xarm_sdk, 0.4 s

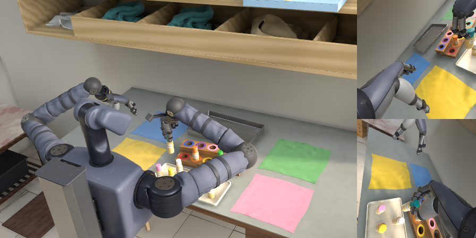R 454 19 192, 1 1 -100, 64 77 1, 14, tips 15 31 124, 24 59 125, 6 62 125, -11 43 56, -22 41 51. L 470 261 222, 0 0 -100, -94 34 0, 96, tips 15 12 123, 21 -106 124, 4 -106 125, -13 -107 122, -28 -104 102. Base. Camera -686 -818 1128, 71 48 -52, 51 -85 -10
right.set_servo_cartesian([454.4, 18.8, 191.8, 179.5, 0.0, 140.5])
right.set_gripper_position(123)
right.move_thumb(15.0, 31.4, 124.1)
right.move_index(24.2, 58.5, 125.1)
right.move_middle(5.7, 62.0, 125.3)
right.move_ring(-10.5, 42.6, 55.8)
right.move_little(-21.9, 41.4, 50.6)
left.set_servo_cartesian([469.8, 261.1, 221.7, -179.9, -0.2, -110.0])
left.set_gripper_position(850)
left.move_thumb(15.1, 12.0, 123.1)
left.move_index(21.1, -105.7, 124.2)
left.move_middle(4.0, -106.2, 125.3)
left.move_ring(-12.5, -106.9, 121.6)
left.move_little(-28.1, -104.4, 102.2)
base.move(0.0, 0.0, 0.0)

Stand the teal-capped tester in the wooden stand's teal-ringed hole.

right.set_servo_cartesian([492.2, -55.1, 195.7, 179.5, -0.1, 140.4])
right.set_gripper_position(0)
right.move_thumb(15.4, 43.7, 120.8)
right.move_index(22.8, 52.7, 123.1)
right.move_middle(5.6, 55.8, 122.9)
right.move_ring(-10.8, 42.8, 55.5)
right.move_little(-21.5, 41.4, 50.6)
left.set_servo_cartesian([470.0, 260.0, 222.1, -179.9, -0.2, -110.0])
